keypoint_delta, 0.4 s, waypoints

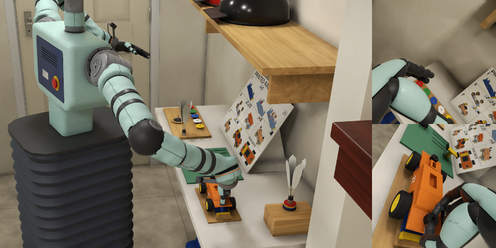R 149 895 1350, -1 100 -1, 25 1 97, 6, tips 14 26 90, 15 52 91, 6 37 53. L -169 641 2086, 80 25 -54, -45 -34 -83, 81, tips 13 10 103, 18 -89 104, 3 -89 105. Base. Camera 1747, 1 42 91, 100 -3 0

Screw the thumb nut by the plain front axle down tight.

R497501500495499514510499492t502506497i501495497m500500501 L501500501 B500500500
